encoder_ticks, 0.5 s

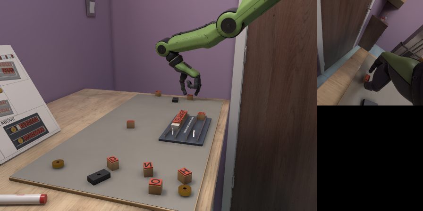R joints 42 17 32 -112 164, 462 -367 45, -1 -4 -100, -100 -3 2, 19, tips 15 23 124, 15 70 126, 7 44 74, -10 41 66. Torso joints 889. Base. Camera 282 734 320, 27 -92 -29, -96 -28 0
2530,2238,2418,769,3911,19,15,23,124,15,70,126,7,44,74,-10,41,66,889,0,0,2048

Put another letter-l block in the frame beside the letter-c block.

2549,2237,2362,810,3913,0,15,31,124,15,61,126,6,43,74,-10,40,65,889,0,0,2048
